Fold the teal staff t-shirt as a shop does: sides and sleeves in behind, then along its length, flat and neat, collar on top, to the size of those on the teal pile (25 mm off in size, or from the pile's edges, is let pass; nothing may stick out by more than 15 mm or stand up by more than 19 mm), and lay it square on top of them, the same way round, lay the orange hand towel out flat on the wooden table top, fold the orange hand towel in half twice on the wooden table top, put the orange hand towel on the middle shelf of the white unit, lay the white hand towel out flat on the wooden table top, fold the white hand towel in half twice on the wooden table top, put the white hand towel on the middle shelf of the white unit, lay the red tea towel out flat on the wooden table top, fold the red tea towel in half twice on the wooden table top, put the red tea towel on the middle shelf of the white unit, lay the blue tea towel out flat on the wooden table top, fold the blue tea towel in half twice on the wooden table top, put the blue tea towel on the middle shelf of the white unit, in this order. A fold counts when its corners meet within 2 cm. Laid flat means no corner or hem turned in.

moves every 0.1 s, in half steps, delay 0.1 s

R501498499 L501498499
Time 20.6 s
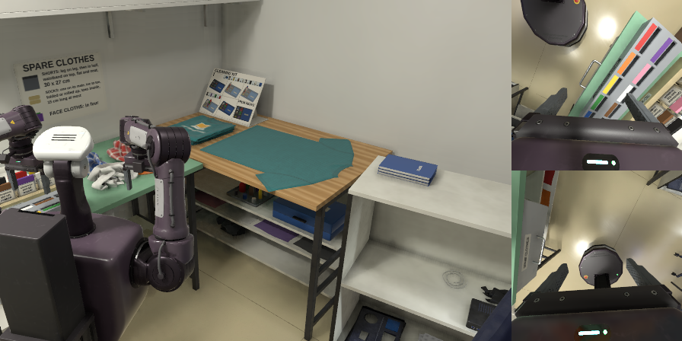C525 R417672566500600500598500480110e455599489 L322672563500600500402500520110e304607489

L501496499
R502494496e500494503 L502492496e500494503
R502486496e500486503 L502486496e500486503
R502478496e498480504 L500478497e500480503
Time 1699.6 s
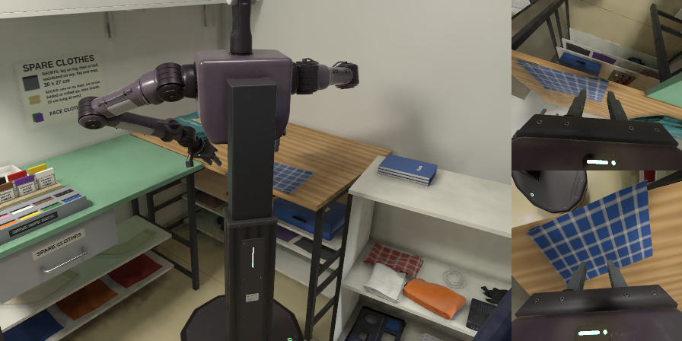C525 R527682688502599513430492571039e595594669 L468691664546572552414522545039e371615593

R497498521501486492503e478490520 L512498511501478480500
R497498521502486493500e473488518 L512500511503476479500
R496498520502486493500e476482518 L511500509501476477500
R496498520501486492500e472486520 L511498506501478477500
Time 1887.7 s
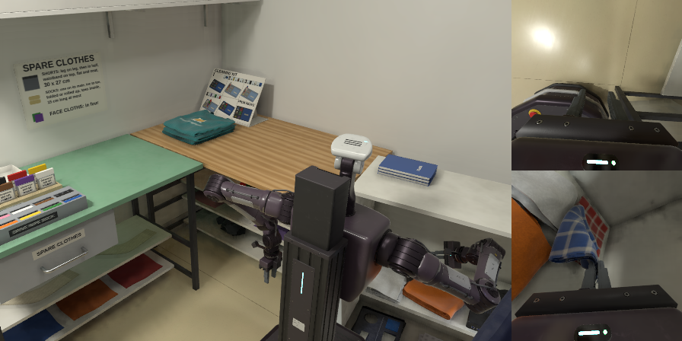C525 R704782629455555570504423563004e693738518 L528817629500600500564500577041e471698620

hold
hold
hold
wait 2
R503502495502498496500
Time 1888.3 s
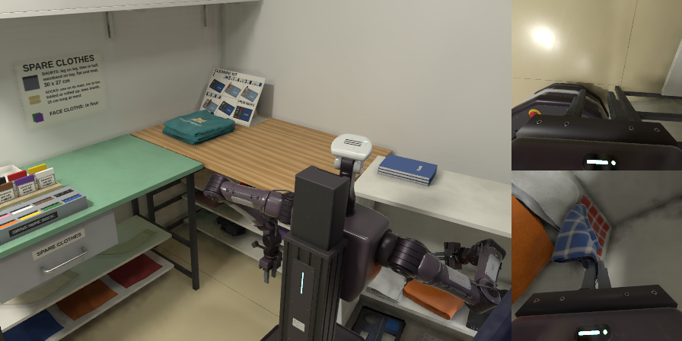C525 R704782629456556570504423564004e693738518 L528817629500600500564500577041e471698620

R507508493503496492500
R512514492502492487500
R516518491502490485500
R515518492504490483500
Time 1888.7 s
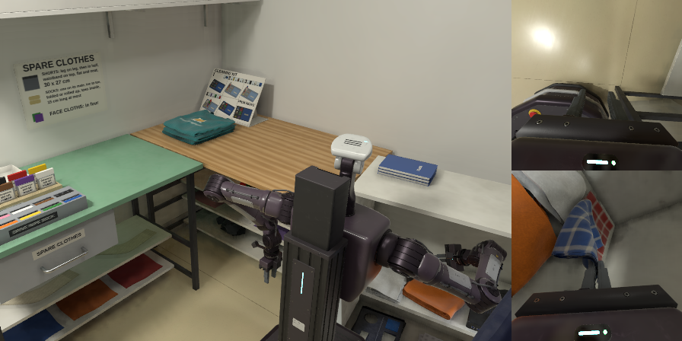C525 R707786627457558569492422562004e694737519 L528817629500600500564500577041e471698620

R513518497504492483500
R517516501504492486500
R519514507502492487500
R521514511502492487500
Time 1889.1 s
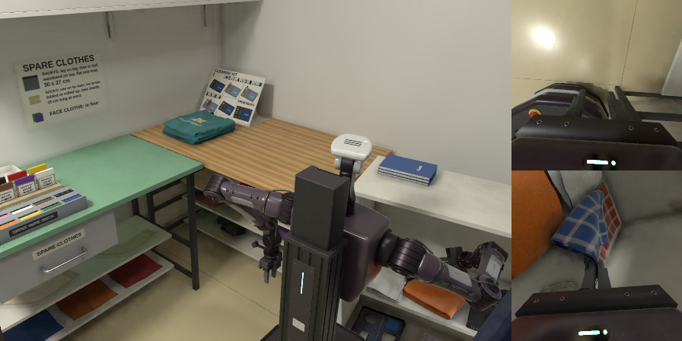C525 R710789628459561568482421559004e695736522 L528817629500600500564500577041e471698620

R519514512502492487500
R519514512503492489500
R519514515505494488500
R518514514502494487500
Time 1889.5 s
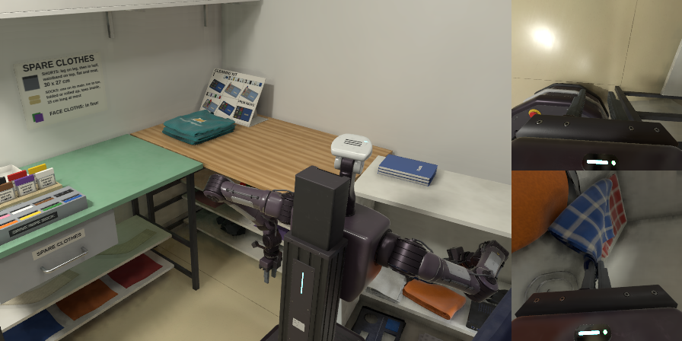C525 R715793631461563567470422555004e695734528 L528817629500600500564500577041e471698620

R518514514502494490500
R518512514503494489500
R518514514503492489500
R518514514502492490500
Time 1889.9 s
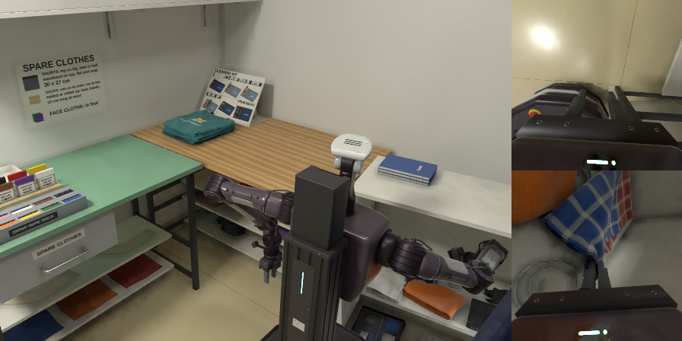C525 R718796634461564566462423552004e695731537 L528817629500600500564500577041e471698620

R518512514502494490500
R514508509502496493500
R509506508502496493500
hold
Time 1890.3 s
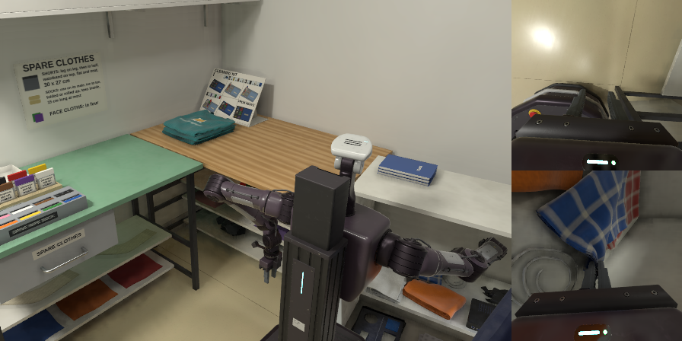C525 R722798637462565566456425549004e693727546 L528817629500600500564500577041e471698620

R500498500
hold
hold
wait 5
R498500494501498499500
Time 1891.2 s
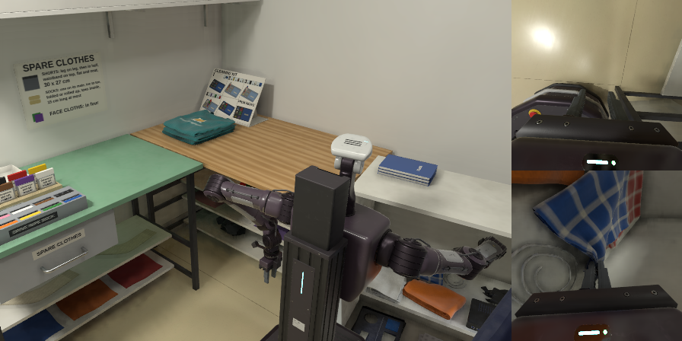C525 R722798637463565566455425549004e693727547 L528817629500600500564500577041e471698620

R496502493503496495500
R494504490506492492500
R491506487505490490500
R492506485505490490500
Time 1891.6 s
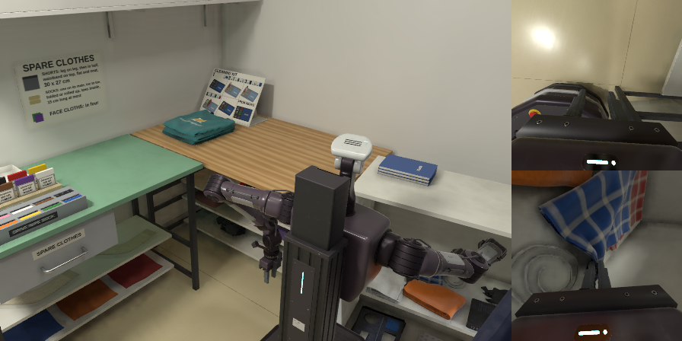C525 R721800635463566566449426545004e694729542 L528817629500600500564500577041e471698620

R492506485508490491500
R492508485506492492500
R494508487505492493500
R494508487505492493500
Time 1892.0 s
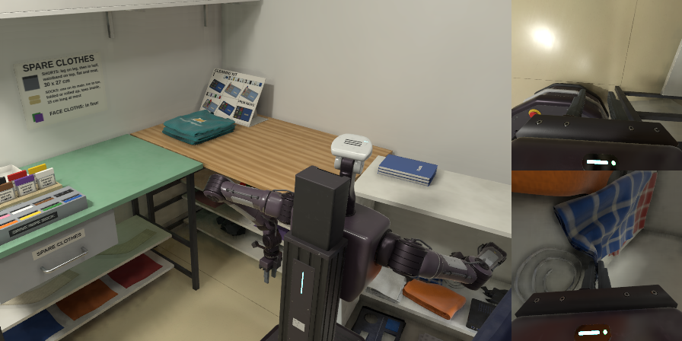C525 R720802632462565566442428538004e694731537 L528817629500600500564500577041e471698620

R492508488505494493500
R494506490503496495500
R495504491502496496500
hold
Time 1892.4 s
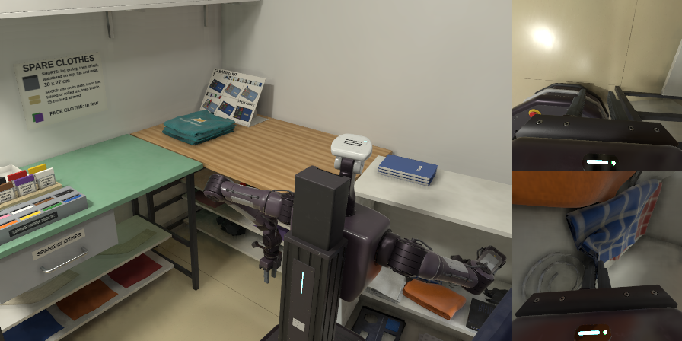C525 R719803630463565566437430534004e695732534 L528817629500600500564500577041e471698620

R499500499
hold
hold
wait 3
R497496500
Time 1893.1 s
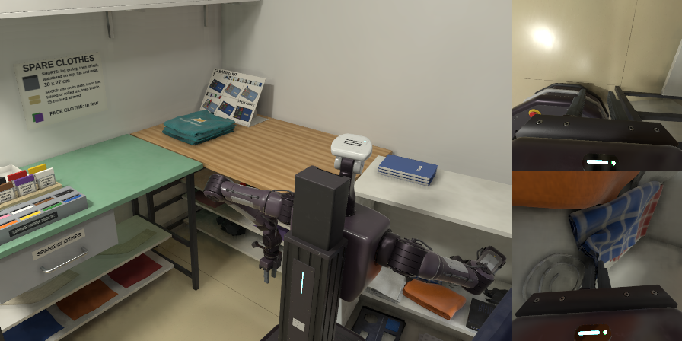C525 R719803630462565566437430534004e695732534 L528817629500600500564500577041e471698620

hold
hold
hold
R500502500499500499500
R501504501497500497500
